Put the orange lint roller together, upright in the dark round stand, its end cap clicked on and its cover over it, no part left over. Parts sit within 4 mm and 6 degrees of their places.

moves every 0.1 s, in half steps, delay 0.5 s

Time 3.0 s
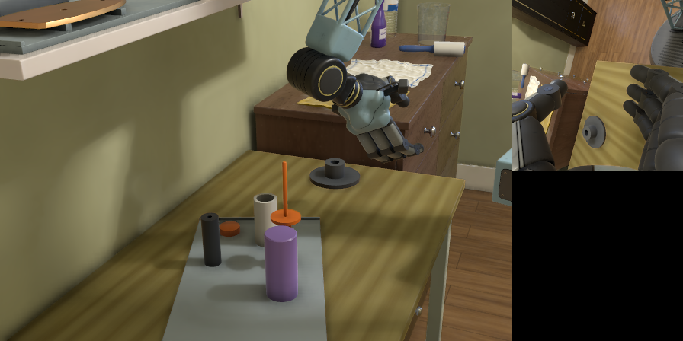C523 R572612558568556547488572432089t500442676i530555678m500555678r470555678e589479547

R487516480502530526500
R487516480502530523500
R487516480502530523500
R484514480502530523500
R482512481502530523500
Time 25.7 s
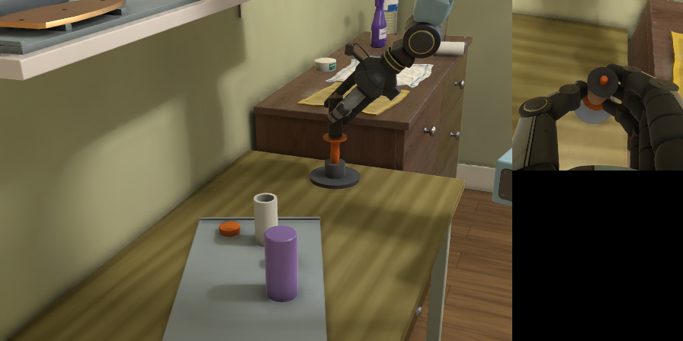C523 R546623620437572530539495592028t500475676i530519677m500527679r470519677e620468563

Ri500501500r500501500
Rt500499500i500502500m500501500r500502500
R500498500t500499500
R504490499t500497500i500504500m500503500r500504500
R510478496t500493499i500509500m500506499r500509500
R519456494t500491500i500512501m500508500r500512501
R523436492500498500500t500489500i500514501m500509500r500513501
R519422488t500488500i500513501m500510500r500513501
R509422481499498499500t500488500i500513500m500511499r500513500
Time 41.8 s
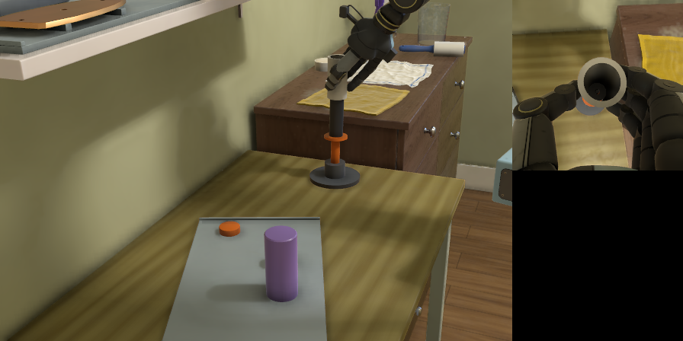C523 R548603622450578539557496582040t500468676i530525677m500532678r470525677e639460548

R495522491t500519494i500493499m500481495r500494499e473506498
R497540494i500493498r500493498
R499562496
R500580500
R500588500
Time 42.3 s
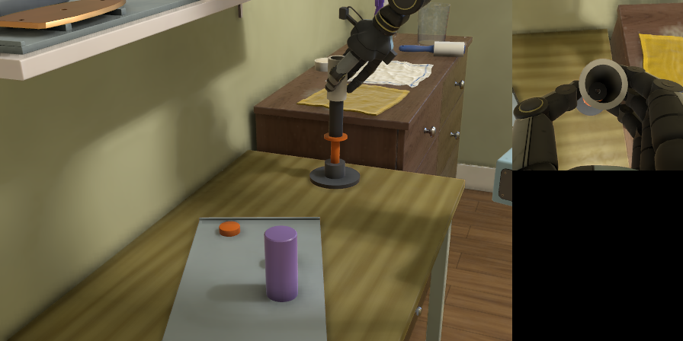C523 R547604621450577539557496582038t500471675i530524677m500532678r470523676e637460548

R500576500
R500560500
R501540499
R500524500
R500512500
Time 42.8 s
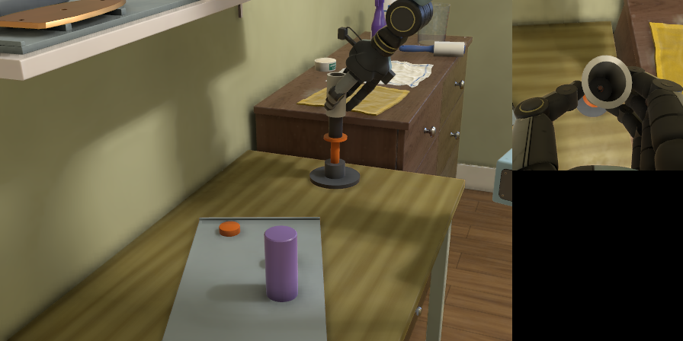C523 R546617620450577539557496582038t500471675i530523677m500532678r470523677e627463553

hold
hold
hold
R500510500
R499516501
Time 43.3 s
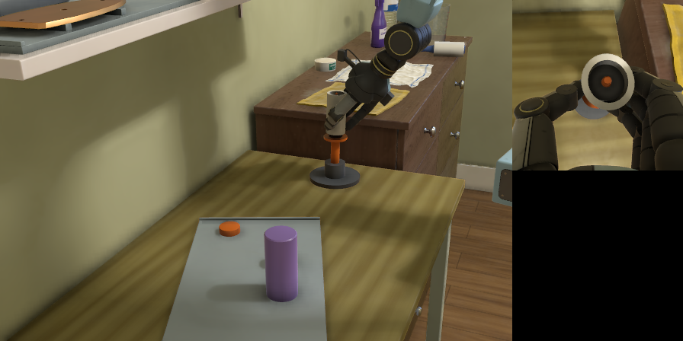C523 R546628620450578539557496582038t500471675i530523677m500532678r470523677e616469560

R497518500
R497514500
hold
R499510499
hold
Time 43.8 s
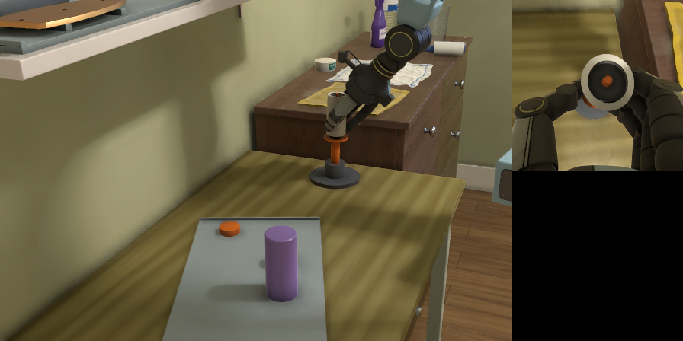C523 R547629620450578539557496582038t500471675i530523677m500532678r470523677e615470561

hold
hold
R500506500t500509498i500497499m500490498r500497499
R500502500t500499500i500499500m500499500r500500501
Ri500501500m500501500r500501500
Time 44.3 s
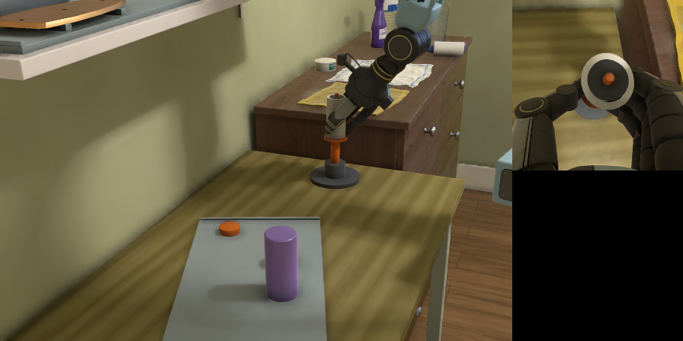C523 R547630620450578539557495582038t500471675i530523677m500532678r470523676e614470562

R497502500
Rt500500499i500501500m500501500r500502500
Ri500501500
R500500500t500496500i500505500m500504500r500506500
R500498500t500491500i500514500m500508499r500513501
R503490497t500488500i500515500m500509499r500514501
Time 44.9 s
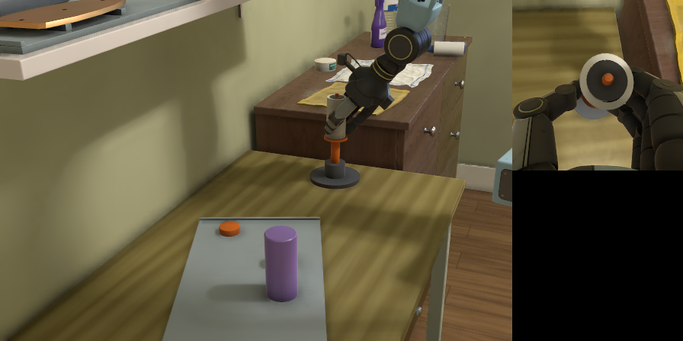C523 R547630620450578539557495582041t500469676i530524677m500533679r470524677e614470562

R509478495t500493501i500510501m500504500r500509501
R513454491501498501500m500499500
R519434488503496500500
R523416487503494500500m500497500
R520408484503494500500
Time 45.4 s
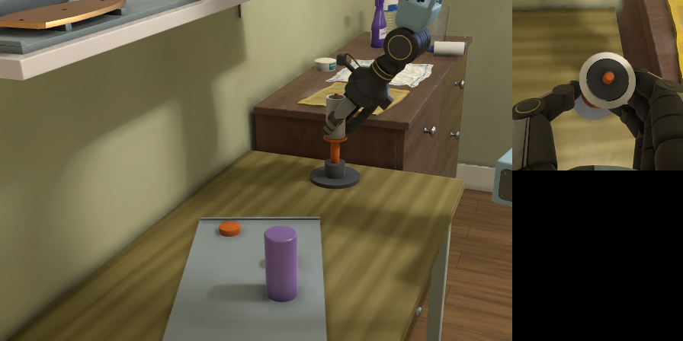C523 R546630620450578539557496582054t500463675i530533677m500540678r470533677e615470561

R509416481503494500500m500499500
R491434476503494500500
R469460466503494500500
R454480456503492500500
R445496450504492502500
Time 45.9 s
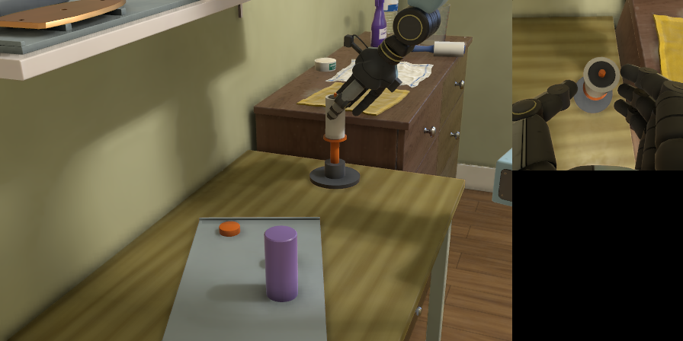C523 R551613617449576539554494584059t500458676i530540678m500540678r470539678e634461548

R441508448504492502500e472504505
R438516445507490502500e464506514
R431524441507488502500e451510515
R425532434507486502500e439516510
R423536432508484503500e430520510
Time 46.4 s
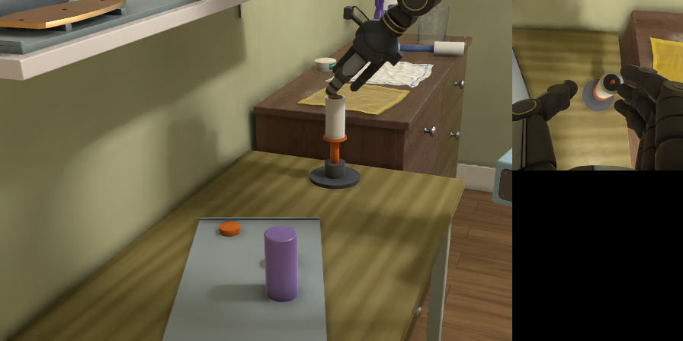C523 R545601607446575538549492587059t500458676i530540678m500540678r470539678e640458539

R426538432508482503500
R427540434508482503500
R426542435510482502500
R426546435511480503500
R427548436511480503500
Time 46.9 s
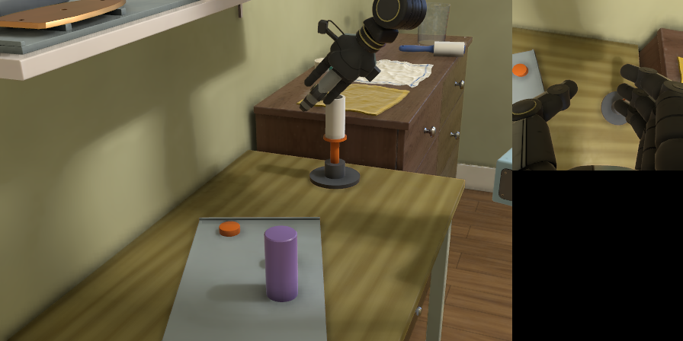C523 R526607591441572537540486591059t500458676i530540678m500540678r470539678e626462542

R432552438508480503500
R432554438510480505500
R434560441511480503500
R436566442510480502500
R440570447508482503500
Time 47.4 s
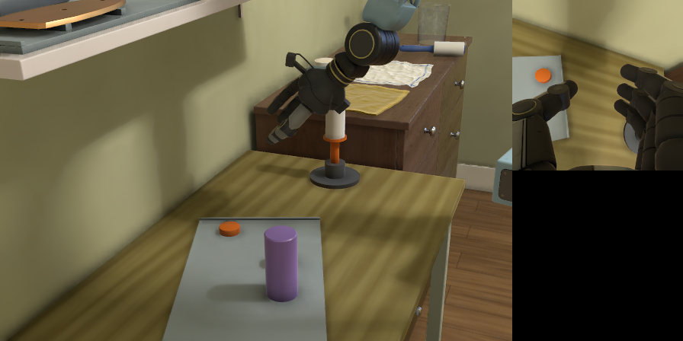C523 R506618573434568533524478595059t500458676i530540678m500540678r470539678e603470543

R447576454508482503500e414570493
R460576463508484503500e422568496
R474572475507488502500
R489554491
R499536499
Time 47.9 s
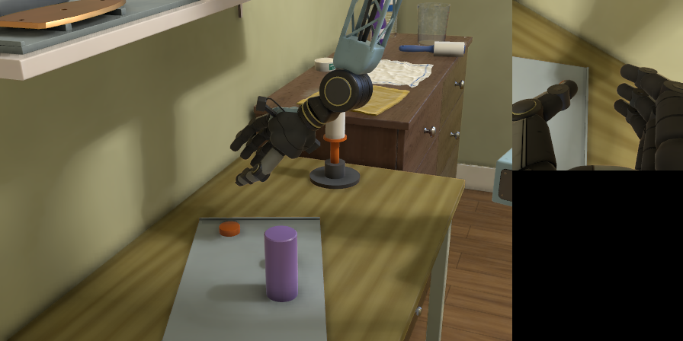C523 R488634556427564526508469595059t500458676i530540678m500540678r470539678e580485542

R500514500499498501500
hold
R501500501
hold
R500502500t500502500i500498500m500498500r500499500
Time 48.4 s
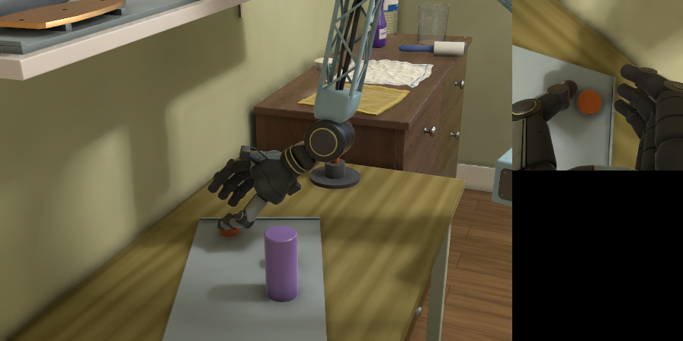C523 R480652549424561523499464593059t500458676i530540678m500540678r470539678e565500542

R500512500t500505500i500495500m500495500r500495500
R501526501t500505500i500495500m500495500
R501528501t500502500i500499500m500499500r500499500
R500522500t500508498i500496499m500496499r500497499
Rt500501500i500499500m500499500r500500501
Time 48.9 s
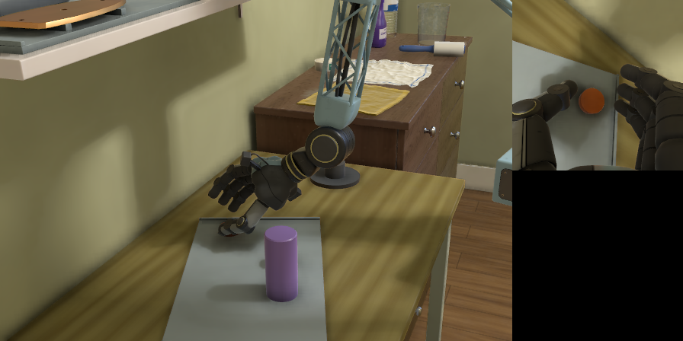C523 R480654549424561521498465593059t500458676i530540678m500540678r470539678e565500543

Rt500505499i500496499m500497499r500497500
R501506504t500498501i500499500m500499500r500499500
hold
Rt500496501
R501506504t500499501r500495501
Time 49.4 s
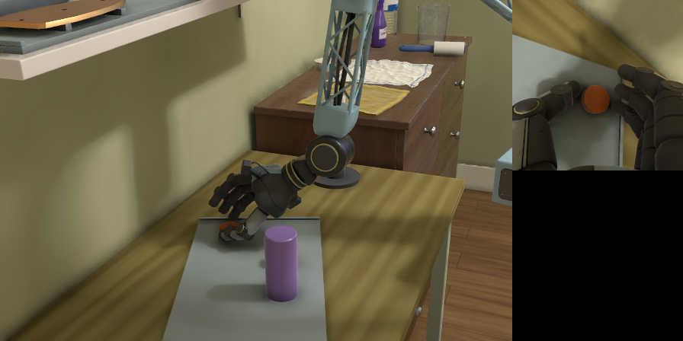C523 R480658549423561521498465594046t500465675i530535678m500535678r470535677e561505544

Rt500508501
Rr500494501
Rt500507501r500493500
Rt500505501r500493500
Rr500491499
hold
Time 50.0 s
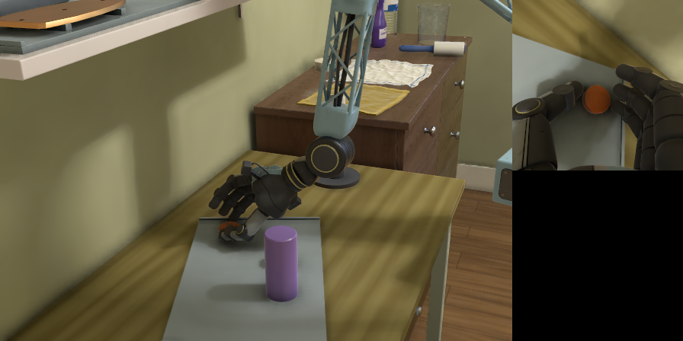C523 R480658549423561521498465594043t500467675i530534678m500533678r470531678e561505544

hold
hold
hold
R500494503
R501482504
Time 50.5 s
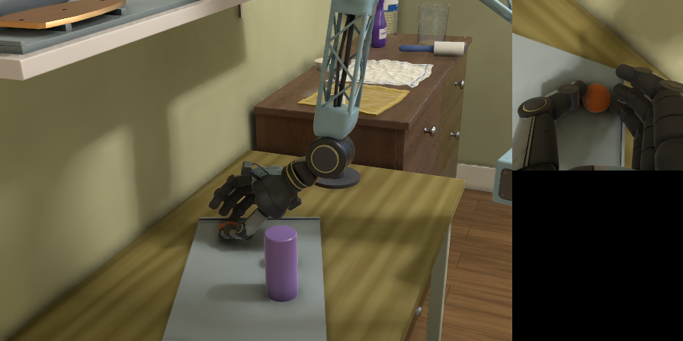C523 R480659549423561521498465594038t500473677i530534678m500533678r470530680e561505544

R508464509
R516448518503502500500t500505499r501493498
R529436531500504500500r501493499
R541430544500504500500r501493499
R548426554500504500500r501493498
R552428559500504500500r501493498
R554432559500506500500
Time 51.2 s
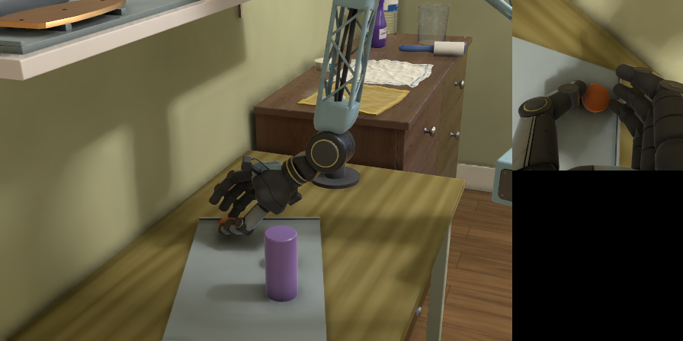C523 R481653550424561522498464593038t500472678i530534678m500533678r470529680e566499544

R556434560500506500500e581444504
R557436562500506500500
R559436563500506500500
R560440564500506500500
R560442564501506499500
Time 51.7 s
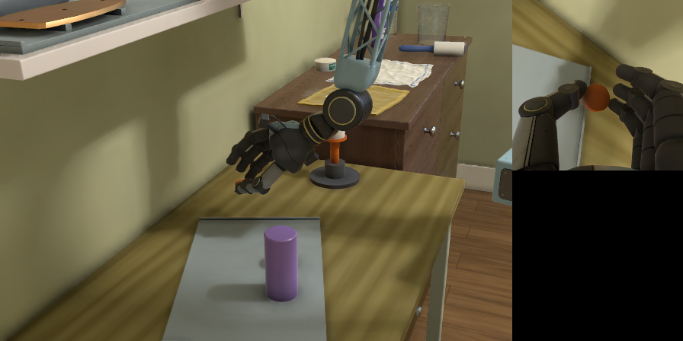C523 R493634564424561525502464593038t500472678i530534678m500533678r470529680e586482549

R561444566500508500500
R563448567500508500500
R564452569500506500500
R565454568499506499500
R567456569500506500500
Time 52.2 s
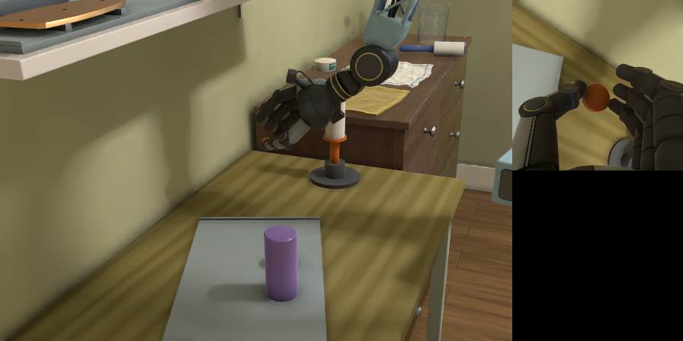C523 R509617581426560529507464593038t500472678i530534678m500533678r470529680e609469550

R568462570500506500500
R568470570
R567476566500504500500
R557490556501504499500
R542502543
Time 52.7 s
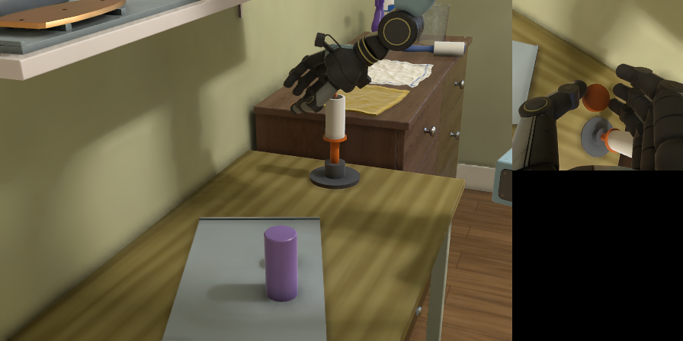C523 R526604599428561533512464593038t500472678i530534678m500533678r470529680e630462548

R523512525500502500500
R510514510
R503510503
hold
hold
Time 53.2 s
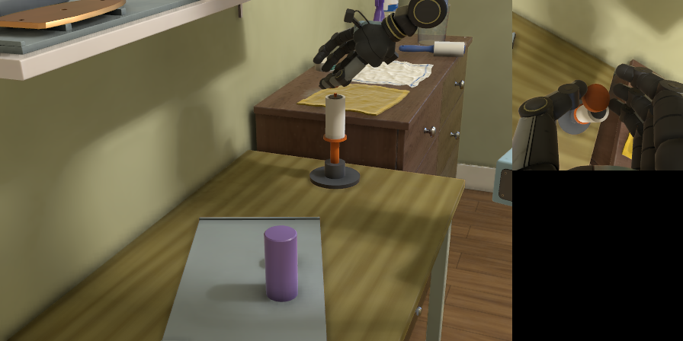C523 R543598616429561536515464592038t500472678i530534678m500533678r470529680e640460549

hold
R499508501501500501500
R499516501501500504500
R500518500
R500514500
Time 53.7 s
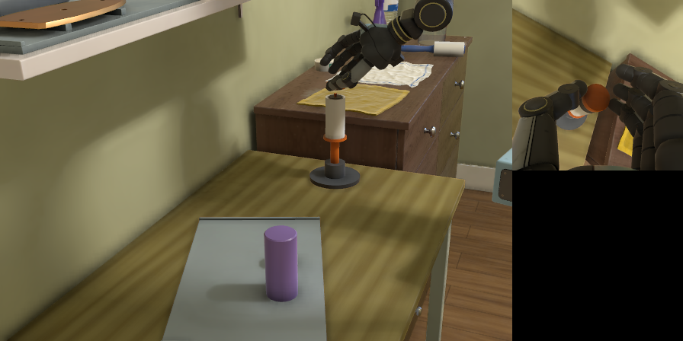C523 R545600619429561536516464592038t500472678i530534678m500533678r470529680e639460551

R501512499
R500514500
hold
hold
hold
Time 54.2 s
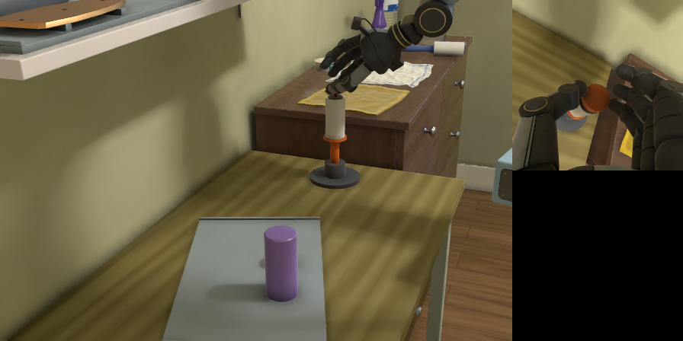C523 R545603619428559536517464592038t500472678i530534678m500533678r470529680e636461554

hold
R500502500t500504499r500495499
Rt500501500r500498500
R500502500t500499500r500501500
Ri500501500m500501500
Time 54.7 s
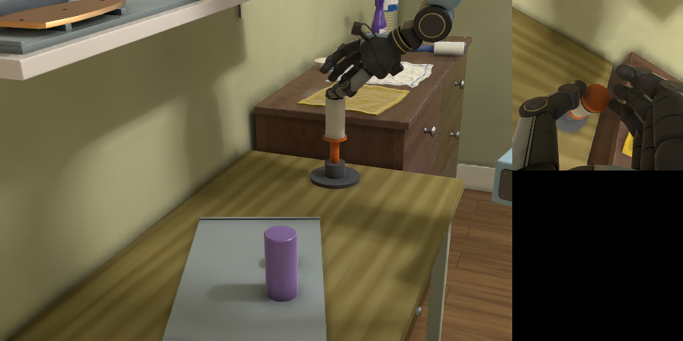C523 R545605619428559536517464592038t500472678i530534678m500533678r470529680e634462556

Rt500499500i500502500m500502500r500501500
R500498500t500499500
R503486500494504500500t500496500i500504500m500504500r500503500
R506472503490510501500t500491499i500507500m500507500r500507499
R512468513486512502500t500488498i500510500m500510500r500508498
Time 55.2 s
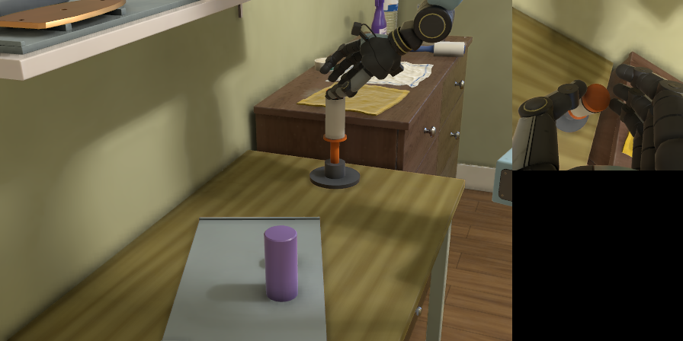C523 R545605619428559536517464592039t500471678i530534678m500533678r470531680e634462556

R517478528484514504500t500489498i500511500m500511500r500508498
R522490542481516504500t500489499i500512500m500512500r500509499
R527498546481516504500t500490499i500512500m500512500r500509499
R525508542481516504500t500491500i500509500m500509500r500508500
R521516532481514504500i500504500m500505500r500505500
R514520517483514502500m500501500
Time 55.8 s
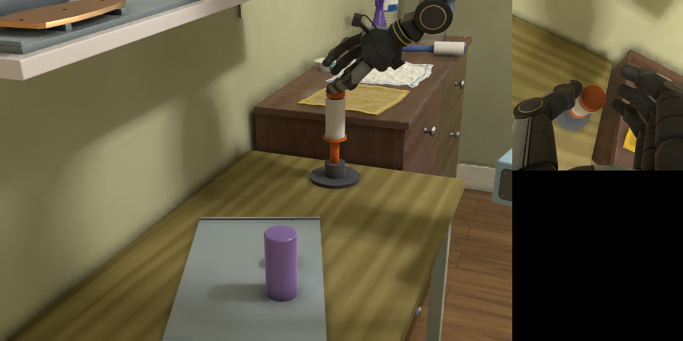C523 R547600621430561536524472593058t500462677i530543678m500543678r470538679e640460552

R510522507486514502500i500499500m500499500
R506528503491508503500i500498500m500498500
R504534504i500497500m500497500
R507544507i500497500m500497500e471514530
R504548507i500497500m500497500
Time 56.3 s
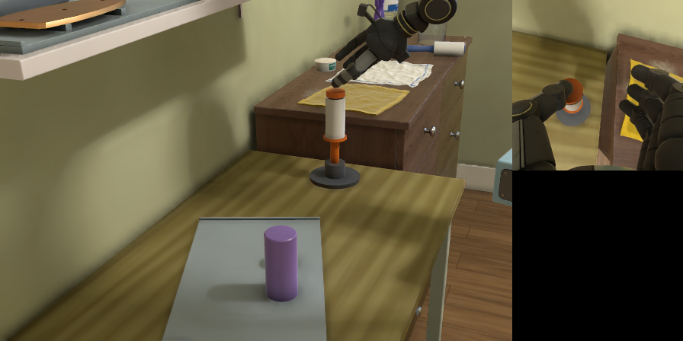C523 R553602631433566535538489592083t500449676i530556678m500556678r470549678e641461557

R501548507i500497500m500497500
R501546507509502486500t500503501i500497500m500497500
Rt500505502
R497544494t500508502i500498500
R497540491t500506502m500498500r500498500
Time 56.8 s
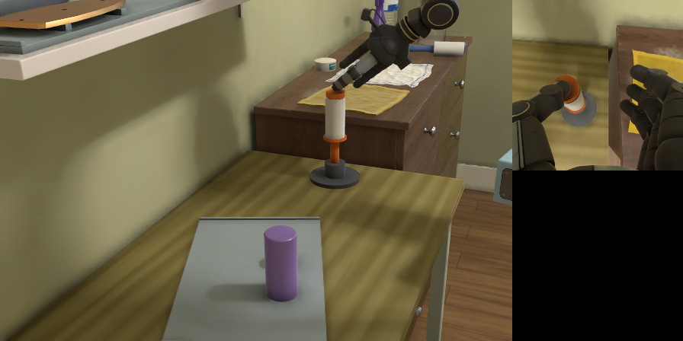C523 R554605632431565532543501590084t500446675i530553678m500553678r470549678e640463563

R493514487t500510501i500495500m500495500r500495499
R487490477t500513501i500492500m500492500r500491500
R472486458507500490500t500514501i500490500m500490500r500490500
R465492448506502495500t500512501i500489500m500489500r500489500
R467508449503500497500t500512500i500489500m500488500r500489500
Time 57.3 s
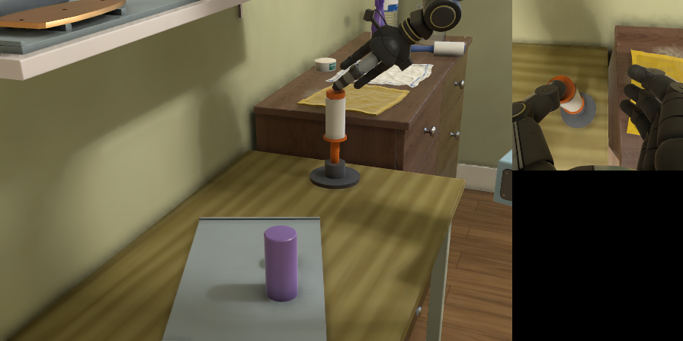C523 R555606634430564532543501590086t500440675i530550678m500550678r470549678e641463565

R475524458499500501500t500512500i500495500m500495500r500495500
R487530477497500503500t500510500i500495500m500495500r500496500
R496528493496500501500t500505500i500496500m500497500
R499518499t500501500i500499500m500499500
R500510500t500504499i500498500m500498500r500497500
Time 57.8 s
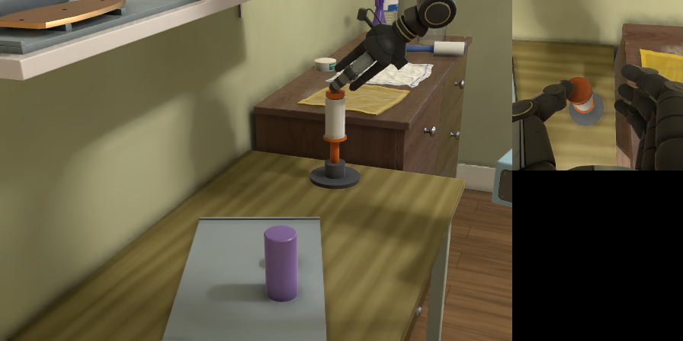C523 R550605626433567532543500590063t500454676i530540678m500540678r470538678e640462557

R500504500t500508498i500496499m500495499r500495499
Rt500510498i500495499m500494499r500494499
R500500500t500505499i500497499m500495499r500497499
R500496500i500499500
R500492500t500502500m500496500r500499500
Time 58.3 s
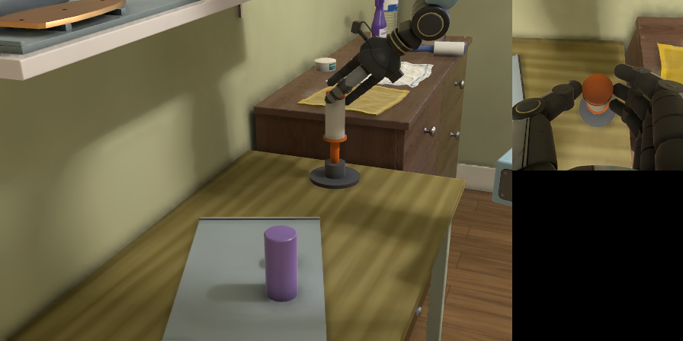C523 R547611620432567530543503590044t500465676i530532678m500532678r470531678e635463561

R500490500t500501500i500501500
R500492500t500501500m500497499r500500501
Rt500500499i500502501m500497499
R501500501t500499500r500501500
hold
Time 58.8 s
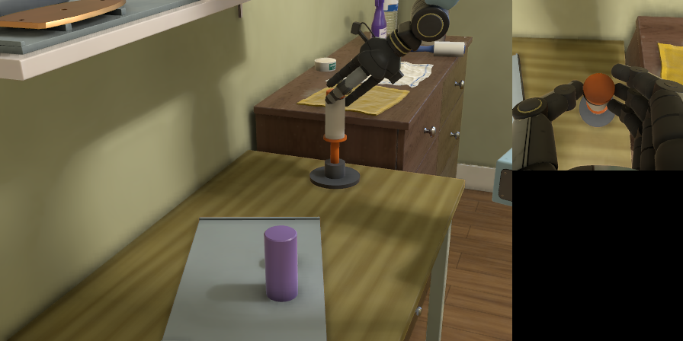C523 R547611620432567530543503590041t500468675i530528677m500532678r470527677e635463560

hold
Rt500502500
Rr500499500
R500506500
R500512500i500499500
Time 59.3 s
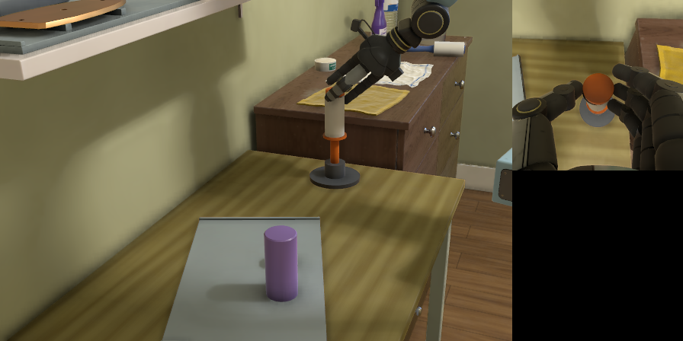C523 R547610620432567530543503590042t500466676i530529678m500532678r470528678e636463559

hold
hold
Rt500501500
R500502500i500501500r500501500
hold
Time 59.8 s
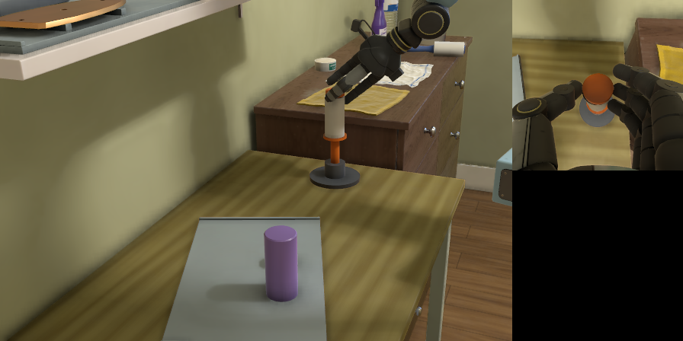C523 R547611620432567530543503590042t500466676i530530678m500531678r470528678e635463561

hold
R500502500t500501500m500499500
R500504500t500501500i500499500m500500501r500499500
Rt500499500i500499500m500501500r500500499
Ri500501500r500501500
R501492499t500498500i500502500m500501499r500502500
R504478496t500498500i500503500
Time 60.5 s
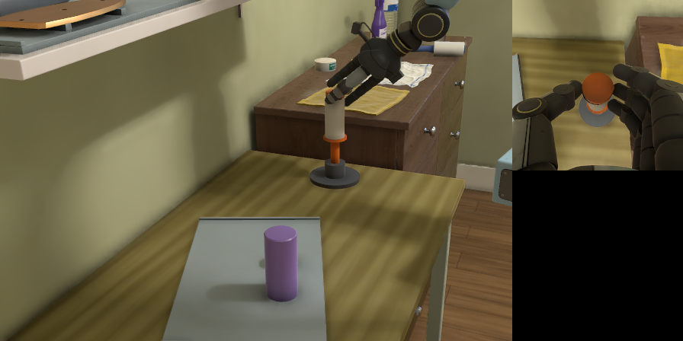C523 R547611620432567530543503590042t500466676i530530678m500531678r470528678e635463561

R506456489501498501500t500495500i500506500m500505500r500506500
R505440479501496501500t500492500i500509500m500508500r500511500
R492434459501494501500t500490500i500511500m500510500r500513500
R478438441500492500500t500489500i500511500m500511500r500513500
R463452425500492500500t500488500i500511500m500511500r500512500
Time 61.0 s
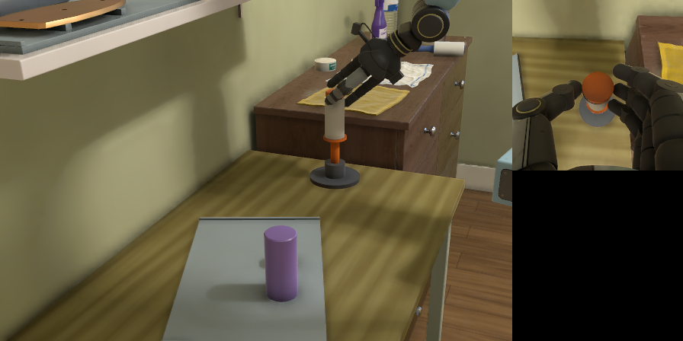C523 R547610620432567530543503590045t500465676i530531678m500533678r470529678e636463559

R454464418501490501500t500488500i500512500m500512500r500512500
R447478413501490501500t500492500m500507500
R445488412501490501500
R447496410501488501500
R448500409501488504500
